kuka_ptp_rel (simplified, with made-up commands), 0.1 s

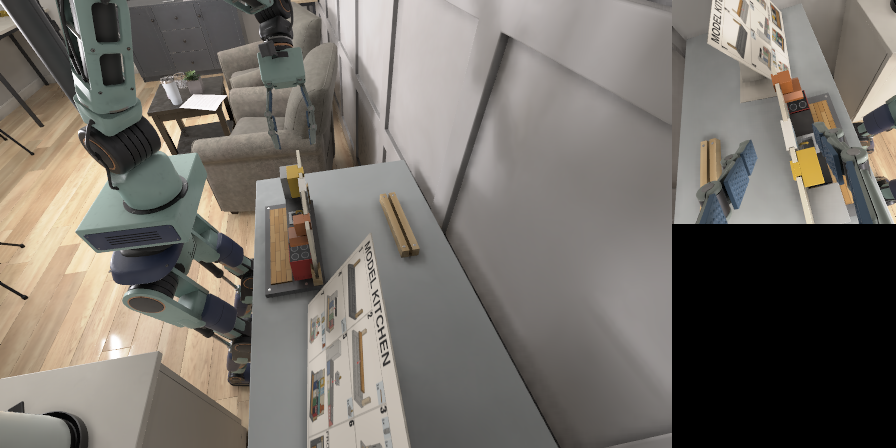R joints 33 25 74 117 -50 91 -31, 385 20 324, 4 -61 -79, -100 -4 -1, 68. Torso joints 399. Base. Camera 429 -610 698, 4 68 -73, 99 -12 -5

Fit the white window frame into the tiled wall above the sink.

PTP_REL {A1 -0.02, A2 -0.53, A3 0.36, A4 -0.80, A5 0.60, A6 0.69, A7 -0.61}
GRIP(85.4)
